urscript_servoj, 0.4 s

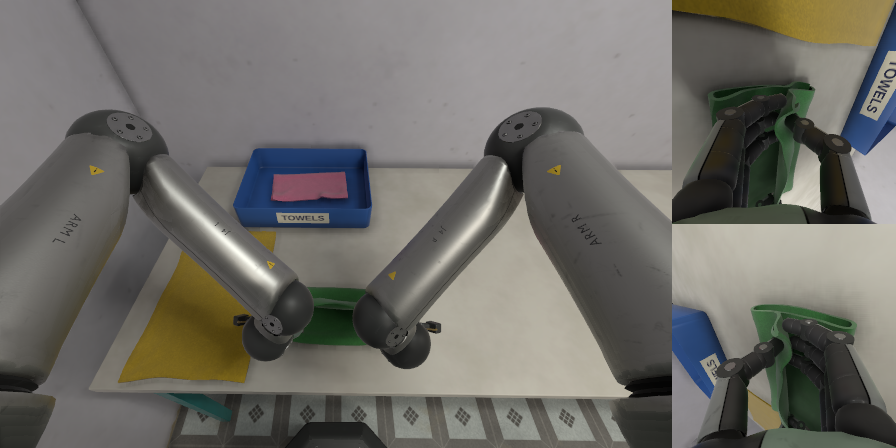R joints 97 4 -133 133 -78 -49 46, 411 -108 47, 56 -2 -83, -83 2 -56, 4, tips 0 -8 143, 23 8 144, 0 13 146, -23 8 144. L joints 96 8 -131 132 -75 -51 36, 422 102 47, 57 -1 -82, 82 -2 57, 3, tips 0 9 144, 23 -6 145, 0 -12 146, -23 -6 145. Torso joints 741. Base. Head 0 48. Camera 134 0 666, 67 0 -75, 0 -100 0
servoj([1.6904, 0.0723, -2.3205, 2.3210, -1.3683, -0.8604, 0.8016]) # right
rq_move(247) # right
set_thumb([0.000, -0.008, 0.143]) # right
set_index([0.023, 0.008, 0.144]) # right
set_middle([0.000, 0.013, 0.146]) # right
set_ring([-0.023, 0.008, 0.144]) # right
servoj([1.6831, 0.1423, -2.2921, 2.3014, -1.3092, -0.8849, 0.6298]) # left
rq_move(248) # left
set_thumb([0.000, 0.009, 0.144]) # left
set_index([0.023, -0.006, 0.145]) # left
set_middle([0.000, -0.012, 0.146]) # left
set_ring([-0.023, -0.006, 0.145]) # left
set_torso([0.741])
set_base([0.000, 0.000, 0.0000])
set_head([-0.0016, 0.8371])

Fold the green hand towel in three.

servoj([1.6987, 0.0281, -2.3447, 2.3352, -1.3753, -0.8594, 0.8665]) # right
rq_move(255) # right
set_thumb([0.000, -0.002, 0.140]) # right
set_index([0.023, 0.007, 0.144]) # right
set_middle([0.000, 0.006, 0.144]) # right
set_ring([-0.023, 0.006, 0.144]) # right
servoj([1.6947, 0.1006, -2.3162, 2.3173, -1.3199, -0.8861, 0.6959]) # left
rq_move(255) # left
set_thumb([0.000, 0.000, 0.139]) # left
set_index([0.023, -0.004, 0.144]) # left
set_middle([0.000, -0.005, 0.144]) # left
set_ring([-0.023, -0.004, 0.144]) # left
set_torso([0.740])
